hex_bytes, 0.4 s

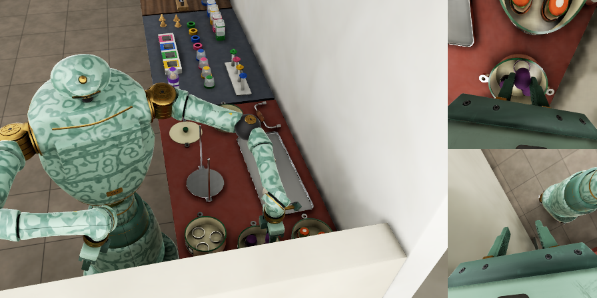R -389 1146 666, -34 94 2, 8 0 100, 53. L 183 1264 824, 1 100 1, 17 1 -99, 31. Base. Camera 2134, 1 71 70, 100 -2 0

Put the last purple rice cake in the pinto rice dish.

80080080080080080083B7FB7F48A8800800800B90800800800
